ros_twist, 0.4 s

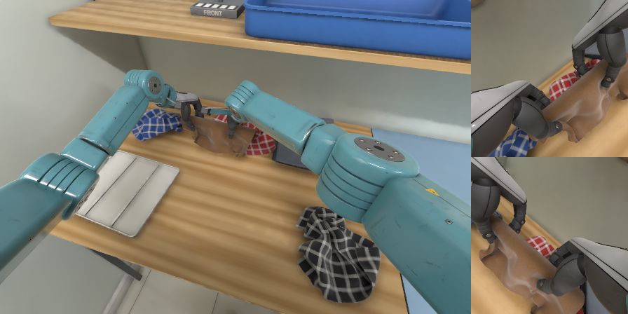R 666 100 867, 2 17 -98, 100 -1 2, 24, tips 15 27 125, 21 66 126, 4 65 125. L 680 224 869, -2 -18 -98, -97 25 -2, 23, tips 16 -28 125, 21 -66 126, 4 -66 125. Base. Head 9 49. Camera 159 12 1325, 65 10 -75, 15 -99 0

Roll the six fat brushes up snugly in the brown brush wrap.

right_twist: {linear: {x: -0.025, y: 0.003, z: -0.057}, angular: {x: 0.00, y: 0.00, z: 0.00}}
right_gripper: {position: 0.021}
right_thumb: {thumb_x: 0.000, thumb_y: 0.000, thumb_z: 0.000}
right_index: {index_x: 0.000, index_y: 0.000, index_z: 0.000}
right_middle: {middle_x: 0.000, middle_y: 0.000, middle_z: 0.000}
left_twist: {linear: {x: -0.017, y: 0.004, z: -0.059}, angular: {x: 0.00, y: 0.00, z: 0.00}}
left_gripper: {position: 0.021}
left_thumb: {thumb_x: 0.000, thumb_y: 0.000, thumb_z: 0.000}
left_index: {index_x: 0.000, index_y: 0.000, index_z: 0.000}
left_middle: {middle_x: 0.000, middle_y: 0.000, middle_z: 0.000}
cmd_vel: {linear: {x: 0.000, y: 0.000}, angular: {z: 0.000}}
head: {pan: 0.00, tilt: 0.00}
